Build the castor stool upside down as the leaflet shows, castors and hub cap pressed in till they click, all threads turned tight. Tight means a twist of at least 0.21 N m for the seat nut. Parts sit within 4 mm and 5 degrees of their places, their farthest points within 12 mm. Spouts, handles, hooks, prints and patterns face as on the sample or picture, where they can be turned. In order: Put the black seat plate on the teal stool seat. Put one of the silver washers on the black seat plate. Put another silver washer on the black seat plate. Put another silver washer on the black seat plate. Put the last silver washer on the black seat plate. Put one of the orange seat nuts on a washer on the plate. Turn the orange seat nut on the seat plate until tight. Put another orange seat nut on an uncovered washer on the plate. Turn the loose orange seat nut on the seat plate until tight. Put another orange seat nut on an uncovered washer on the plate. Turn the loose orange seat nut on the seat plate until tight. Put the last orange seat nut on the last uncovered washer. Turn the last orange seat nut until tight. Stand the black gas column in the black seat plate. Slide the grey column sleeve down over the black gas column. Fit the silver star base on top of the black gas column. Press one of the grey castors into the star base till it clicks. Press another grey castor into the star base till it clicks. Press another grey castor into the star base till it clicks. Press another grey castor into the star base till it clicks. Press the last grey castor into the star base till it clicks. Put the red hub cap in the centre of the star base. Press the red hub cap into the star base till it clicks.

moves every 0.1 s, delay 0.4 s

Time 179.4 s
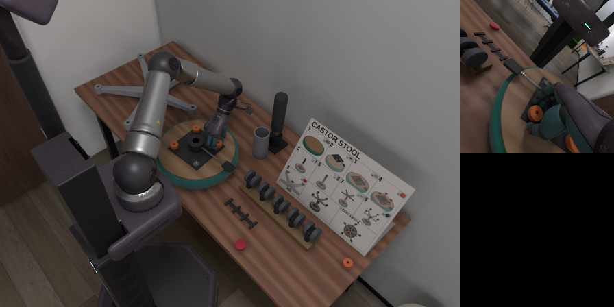C551 R493804512500600500441500420035t515521625i524571625m506572625r490540566l478540559e453697497

Rt500500499i500497500m500499500
Rt501513497i499495499m500494498r500500499l501500499
Rt502525492i498490496m499490495r500500497l501500498
R500499499500502500500t503533488i497486495m499485493l501500497
R499499499500511500500i498486495r500500497
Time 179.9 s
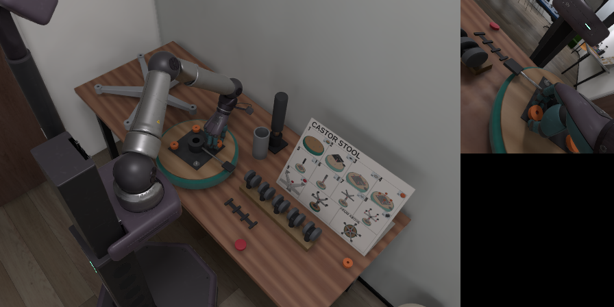C551 R493804512500600500441500420027t515524625i524566626m506567626r490540566l478540559e453697497

R499499499500524500500m500485494r500500497l500500498
R499499499500541500500i498485495r500500497l500500498
R499499499501556500500r500500497l500500498
R499499499501564500500
R499499499501568500500r500501497l500501498
R500499499500568501500
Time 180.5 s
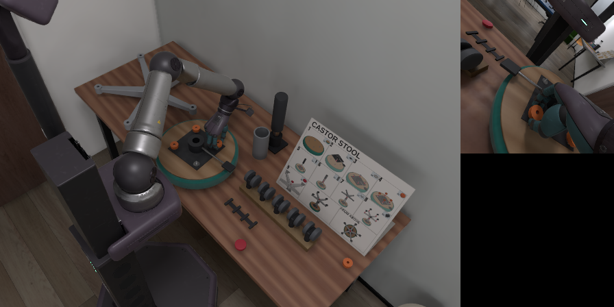C551 R493804512500600500423500436023t515527624i524565625m506566625r490540561l479540555e456696496

R500499500500569501500
R500499500501569500500r500501498l500501498
R500499500501569500500
R500499500501568500500
R500499500500568500500r499502499e484474490
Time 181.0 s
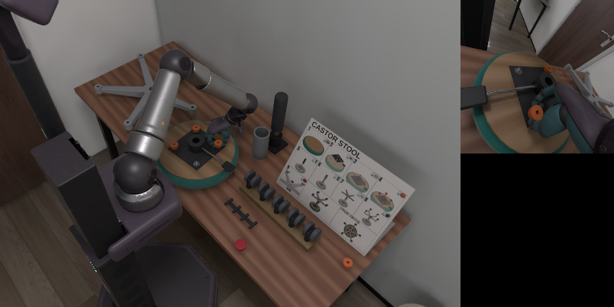C551 R493805512500600500404500528023t515527624i524565625m507566625r490541558l479541553e464689491

R501499500500568499500
R501499500500569499500e467481498
R501499499500569499500
R501499499500567499500e446494507
R501499498500557499500
